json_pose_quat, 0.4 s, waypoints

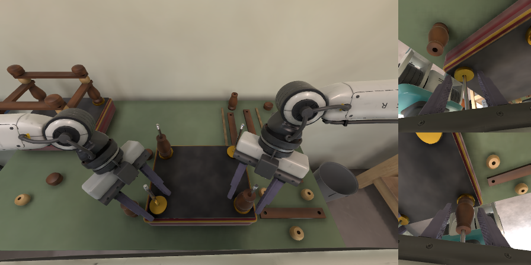R 261 -119 118, -32 20 -93, -52 -86 0, 60. L 265 104 94, -26 -43 -86, 85 -52 0, 60. Base. Camera 145 -2 539, 62 -2 -79, -3 -100 0
{"right": {"position": [0.261, -0.119, 0.118], "rotation": [0.053, -0.945, 0.262, 0.186], "gripper": 0.060}, "left": {"position": [0.265, 0.104, 0.094], "rotation": [0.127, 0.842, 0.472, -0.229], "gripper": 0.060}, "base": [0.000, 0.000, 0.000]}

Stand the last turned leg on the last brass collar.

{"right": {"position": [0.286, -0.122, 0.224], "rotation": [0.048, -0.932, 0.316, 0.173]}, "left": {"position": [0.266, 0.115, 0.194], "rotation": [0.124, 0.850, 0.464, -0.219]}}
